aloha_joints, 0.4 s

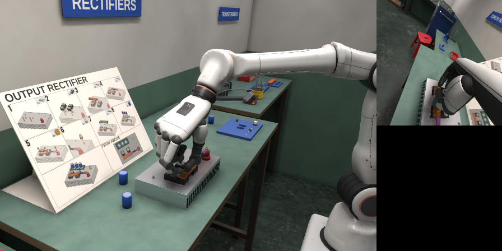R joints -25 0 98 12 70 -79, 488 324 73, 1 0 -100, 28 96 0, 0, tips 24 51 154, 25 82 157, 9 61 105, -14 57 94, -31 55 85. Torso joints 256. Base. Camera 155 950 476, 43 -83 -36, -87 -48 6
[-0.433, -0.003, 1.708, 0.213, 1.224, -1.380, 0.00, 0.024, 0.051, 0.154, 0.025, 0.082, 0.157, 0.009, 0.061, 0.105, -0.014, 0.057, 0.094, -0.031, 0.055, 0.085, 0.256, 0.000, 0.000, 0.000]

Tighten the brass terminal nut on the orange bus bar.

[-0.455, -0.036, 1.742, 0.183, 1.143, -1.214, 0.00, 0.025, 0.053, 0.155, 0.026, 0.077, 0.157, 0.009, 0.062, 0.104, -0.015, 0.057, 0.094, -0.030, 0.055, 0.085, 0.256, 0.000, 0.000, 0.000]
